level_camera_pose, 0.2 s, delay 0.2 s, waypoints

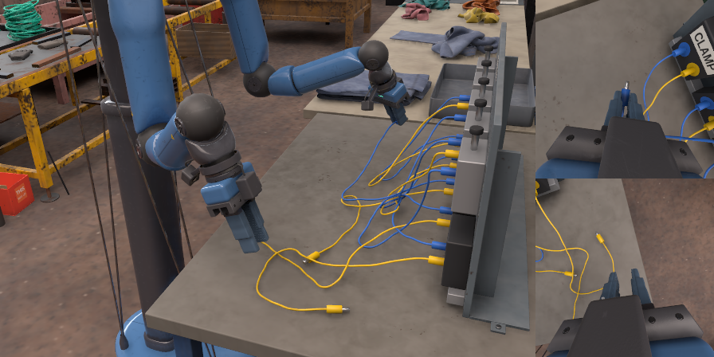R -41 509 766, 34 93 -17, -45 0 -89, 24. L 342 560 1424, 40 87 28, 57 0 -82, 13. Base. Camera 681, -2 46 89, 100 4 0
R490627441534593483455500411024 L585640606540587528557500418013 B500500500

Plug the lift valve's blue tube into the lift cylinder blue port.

R490627441534592483455500411024 L599627607549587507516500401000
